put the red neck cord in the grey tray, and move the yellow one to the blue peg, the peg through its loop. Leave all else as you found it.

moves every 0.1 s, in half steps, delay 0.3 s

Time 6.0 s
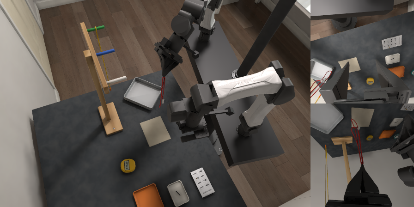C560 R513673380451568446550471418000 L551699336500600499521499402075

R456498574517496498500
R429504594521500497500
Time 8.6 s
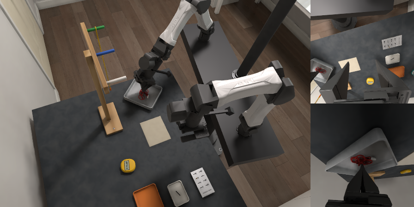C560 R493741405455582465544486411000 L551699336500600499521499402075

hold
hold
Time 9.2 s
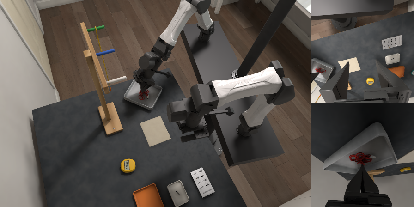C560 R492741404454581463544485411000 L551699336500600499521499402075

hold
hold
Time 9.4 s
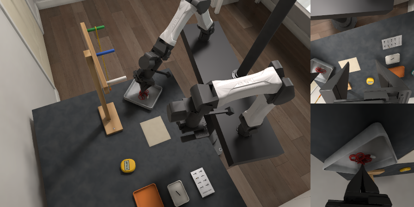C560 R492741404454581463544485411000 L551699336500600499521499402075

hold
hold
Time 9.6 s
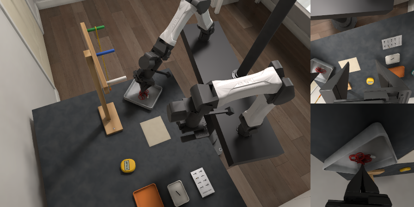C560 R492741404454581463544485411000 L551699336500600499521499402075

hold
hold
R514514511506498493522
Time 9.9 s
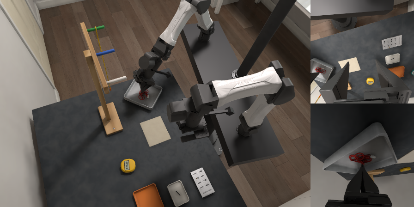C560 R492741404454581463544485412000 L551699336500600499521499402075

R519500515509498490500
R509456504503498495500
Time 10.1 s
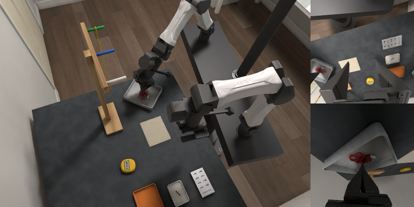C560 R492741404454581463544485412000 L551699336500600499521499402075

R496414493498498501500
R487402485493498504500
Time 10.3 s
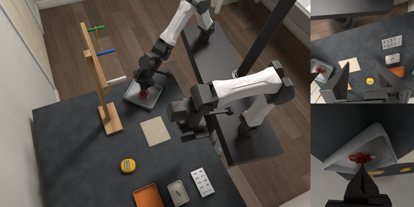C560 R492741404454581463544485412000 L551699336500600499521499402075

R481398477
hold
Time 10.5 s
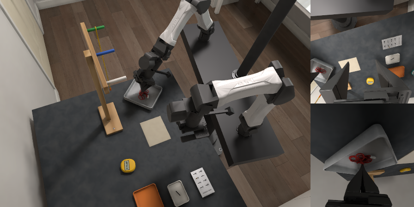C560 R493742405456583465544486411000 L551699336500600499521499402075

hold
hold
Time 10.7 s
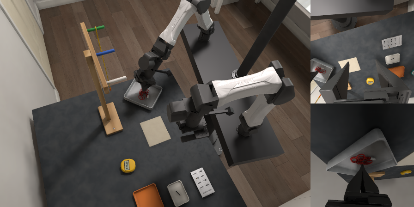C560 R493738405456583466544486411017 L551699336500600499521499402075

hold
hold
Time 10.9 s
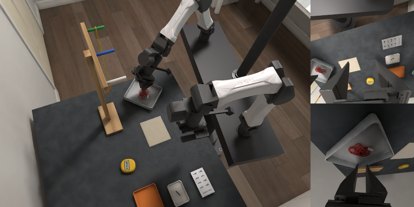C560 R491732403453580462544484412022 L551699336500600499521499402075

hold
hold
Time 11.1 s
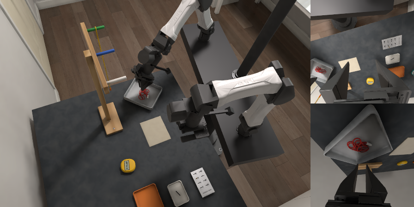C560 R491731403453580462544484412022 L551699336500600499521499402075

R484458496495502521500
R468430495492506543500
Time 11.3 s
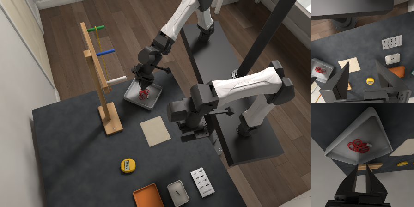C560 R491731403454581463544485412022 L551699336500600499521499402075

R453374497485508566500
R444314501475510589496
R437258504465510605500
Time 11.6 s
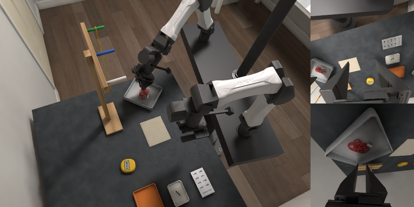C560 R491731403453580463544485412022 L551699336500600499521499402075

R432218509459510616495
R432204517455512621500
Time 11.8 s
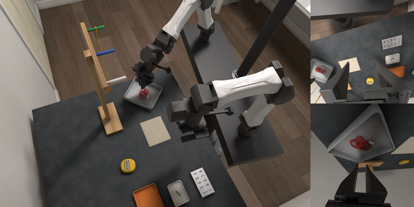C560 R490726405443573463545489411018 L551699336500600499521499402075

R436212526457512621496
R443234534463514617500
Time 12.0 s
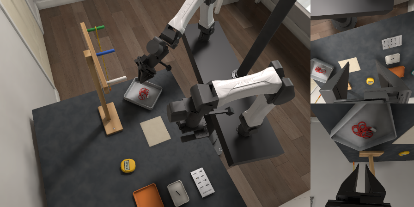C560 R487712405430557458546492412013 L551699336500600499521499402075

R450256538468514610500
R449276527473512598500
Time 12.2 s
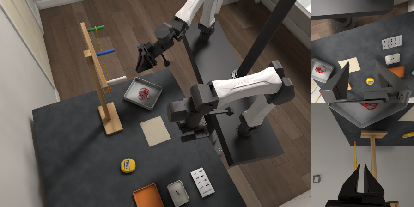C560 R483693406417534455546494411008 L551699336500600499521499402075

R447292516475510589492
R448314511478508575500
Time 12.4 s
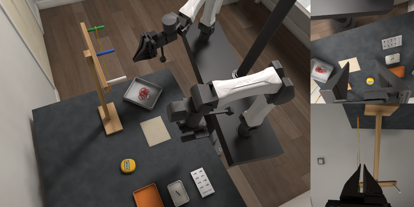C560 R480680407412512455545498411008 L551699336500600499521499402075

R449342507482508561500
R455376498487506546500
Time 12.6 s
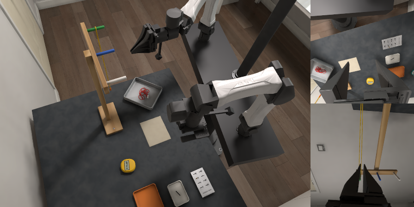C560 R477668408410494456544502410000 L551699336500600499521499402075

R469412493492502533500
hold
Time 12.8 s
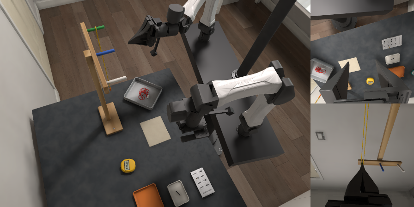C560 R474658409411479459541504409000 L551699336500600499521499402075

R487468495499500514500
R491480496
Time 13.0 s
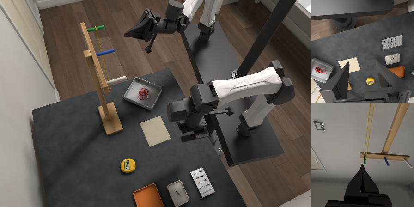C560 R471651409413471461540504408000 L551699336500600499521499402075

R491484496498500508500
hold
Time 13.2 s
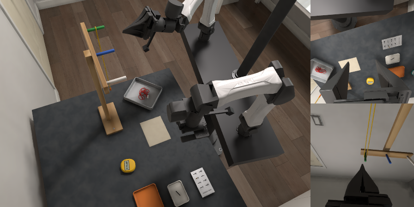C560 R471649409414468461539505408000 L551699336500600499521499402075

R491482496
R482470488495498513500
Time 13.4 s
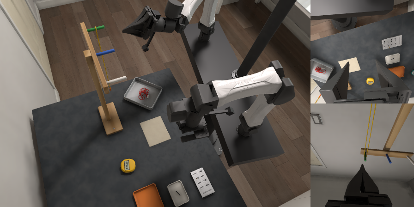C560 R471649409414468461539506408000 L551699336500600499521499402075

R470458479494498519500
R449454465493496523500
R430456455494496525500
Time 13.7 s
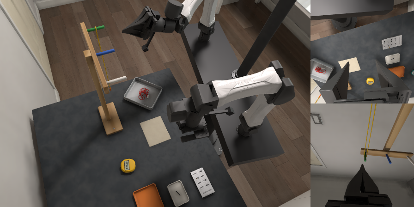C560 R470648409414467461539506408000 L551699336500600499521499402075

R419466450495498523500
R415476449497498522500
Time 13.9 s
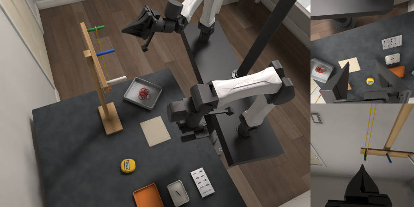C560 R469647407415465461539506408000 L551699336500600499521499402075

R426486456498498518500
R440492467
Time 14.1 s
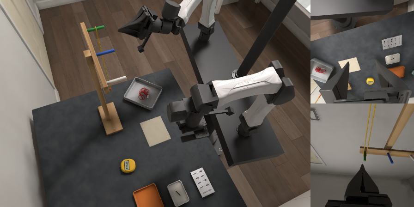C560 R465644405416461462539506408000 L551699336500600499521499402075

R459492480499500512500
hold
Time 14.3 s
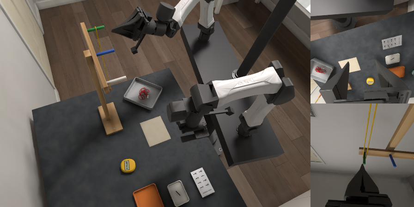C560 R459643401418457462539506408000 L551699336500600499521499402075

hold
hold
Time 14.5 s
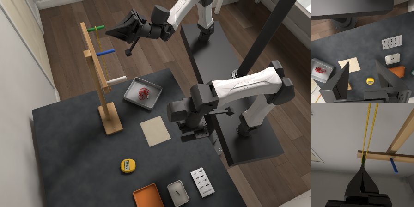C560 R455643399419456462539507408000 L551699336500600499521499402075

R481498485501498502500
R467508476505498497500
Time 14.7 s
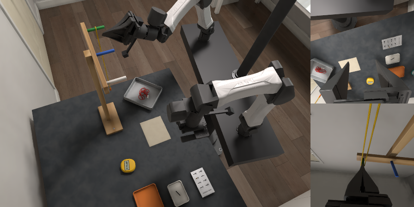C560 R453643398419455462539507408000 L551699336500600499521499402075

R453512471503498495500
R444516468
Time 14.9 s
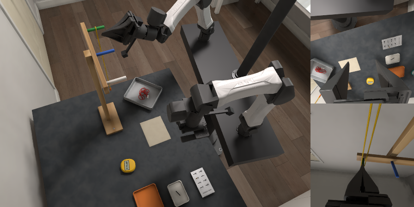C560 R453643398419454462539508408000 L551699336500600499521499402075

R444522475504498493500
R450524478
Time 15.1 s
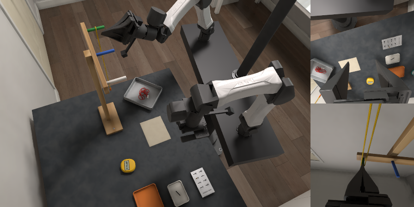C560 R452641397420453463539507408000 L551699336500600499521499402075

R460526485
hold
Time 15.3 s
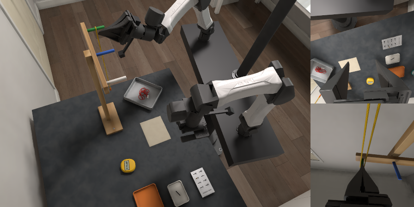C560 R449640396420453463538507408000 L551699336500600499521499402075

hold
hold
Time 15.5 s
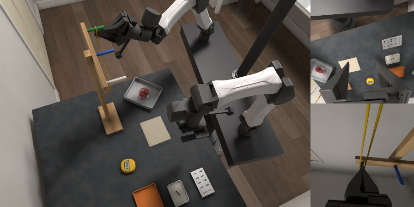C560 R447641395419454463538507408000 L551699336500600499521499402075

hold
R497500497498498508522
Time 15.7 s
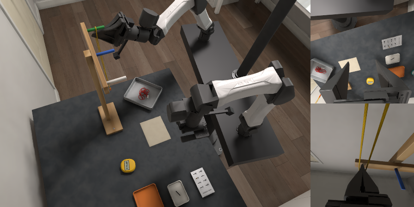C560 R445642394419454463538507408000 L551699336500600499521499402075

R501486502496498518530
R505468503492498525500
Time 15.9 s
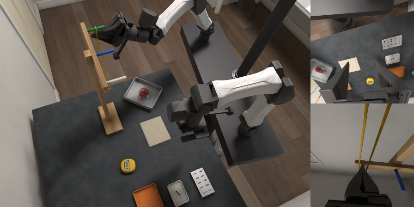C560 R445642394419455463539507408000 L551699336500600499521499402075

R505452505491498531500
R503448505491498531500
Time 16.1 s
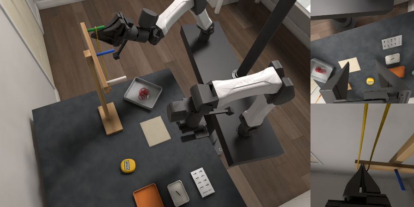C560 R445642394419455463539507408024 L551699336500600499521499402075

R499446504492500527500
R503434505
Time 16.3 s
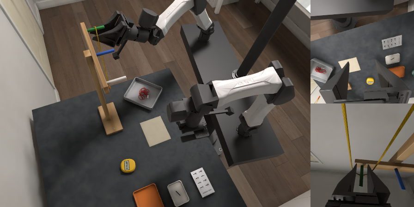C560 R446640394421451463539507408030 L551699336500600499521499402075

R511422507496500518500
R517420508497498514500
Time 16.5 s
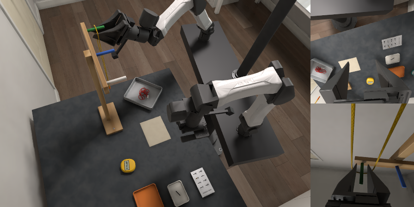C560 R446638394424447464539507408030 L551699336500600499521499402075

R519428506497498512500
R518442504
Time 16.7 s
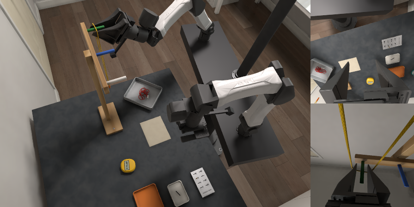C560 R446634395426443465538507408030 L551699336500600499521499402075

R516450504
R515452506
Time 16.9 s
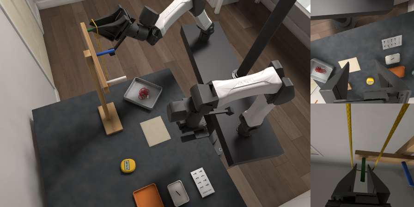C560 R447630395427441465538507408030 L551699336500600499521499402075

hold
hold
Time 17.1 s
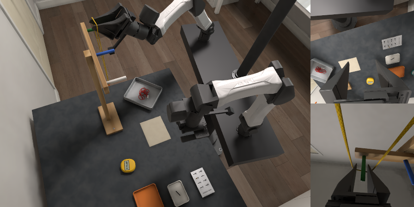C560 R447630395428441465538507408030 L551699336500600499521499402075

R526462518496502507500
R539472528494504507500
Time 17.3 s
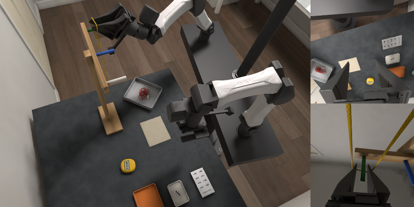C560 R447630395427441465538507408030 L551699336500600499521499402075

R557474536494506507500
R573476540
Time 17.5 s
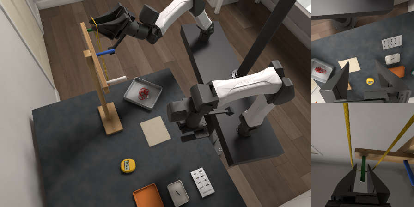C560 R447630395427441465538507408030 L551699336500600499521499402075

R583470534492508506500
R586460520492508506500
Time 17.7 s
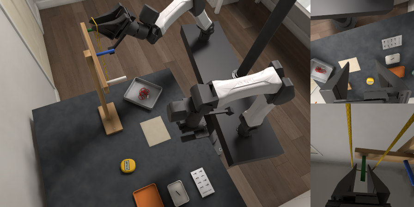C560 R448630395427441465538508408030 L551699336500600499521499402075

R580452500
R569450477
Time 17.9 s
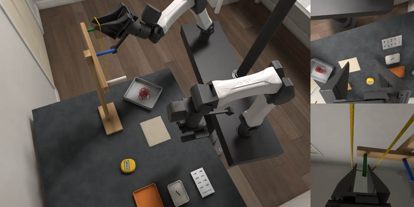C560 R451632397426442465537508408030 L551699336500600499521499402075

R557468448497506503500
R547490421502506499500
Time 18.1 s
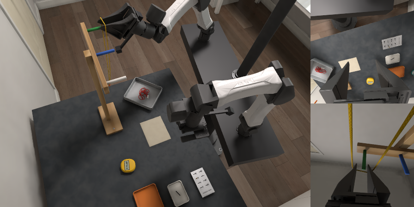C560 R456631397426442465537508407030 L551699336500600499521499402075

R543498403
R538510390505504497500
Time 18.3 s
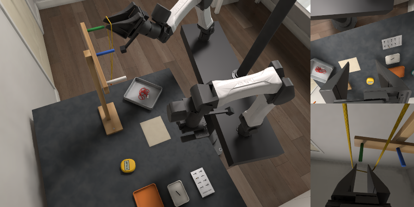C560 R461629395427441466537507407030 L551699336500600499521499402075

R527534385510502494500
R513548390512502493500
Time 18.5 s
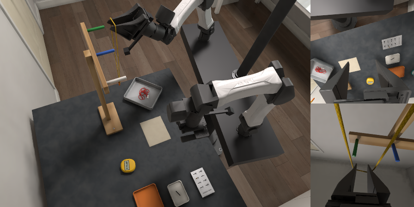C560 R465626391427440467537507407030 L551699336500600499521499402075

R491546416510502494500
R473532449505504495500
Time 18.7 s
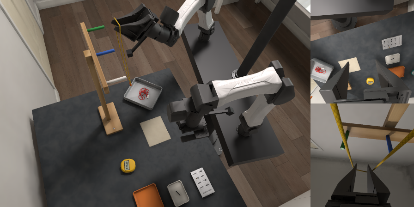C560 R469623384429438468537505407030 L551699336500600499521499402075

R469522474
hold
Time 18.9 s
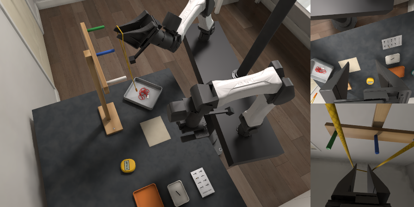C560 R470626376428439466538507408030 L551699336500600499521499402075

hold
hold
